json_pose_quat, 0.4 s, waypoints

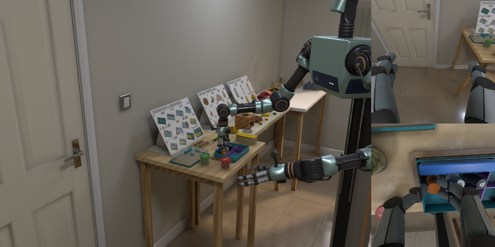R 505 -374 914, -3 -3 -100, -63 -77 4, 15, tips 0 -18 145, 12 14 147, -12 16 146. L 560 312 1082, 75 -58 -32, -62 -78 -4, 126, tips 0 75 145, 12 -74 147, -12 -74 147. Base. Camera 935 1459 1661, -11 -95 -30, -99 12 -1
{"right": {"position": [0.505, -0.374, 0.914], "rotation": [0.019, 0.942, -0.335, -0.008], "gripper": 0.015, "thumb": [0.000, -0.018, 0.145], "index": [0.012, 0.014, 0.147], "middle": [-0.012, 0.016, 0.146]}, "left": {"position": [0.560, 0.312, 1.082], "rotation": [0.177, 0.764, -0.277, 0.556], "gripper": 0.126, "thumb": [0.000, 0.075, 0.145], "index": [0.012, -0.074, 0.147], "middle": [-0.012, -0.074, 0.147]}, "base": [0.000, 0.000, 0.000]}

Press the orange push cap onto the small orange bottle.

{"right": {"gripper": 0.028, "thumb": [0.000, -0.024, 0.145], "index": [0.012, 0.022, 0.147], "middle": [-0.012, 0.022, 0.146]}, "left": {"position": [0.560, 0.313, 1.082]}, "base": [0.000, -0.001, 0.000]}
